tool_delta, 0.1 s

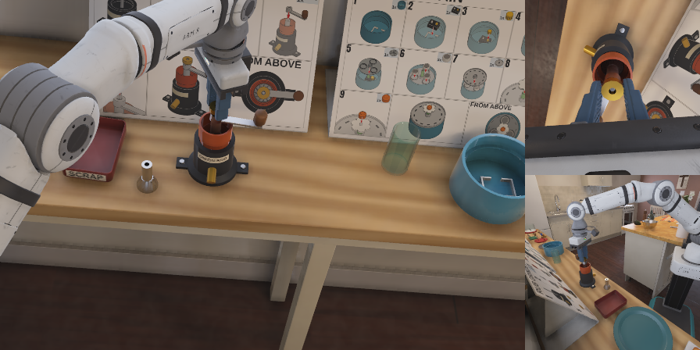R 19 894 864, -1 100 0, -41 0 91, 26. Camera 1055, 8 78 63, 99 -11 0

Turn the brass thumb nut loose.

R500499500500499463510
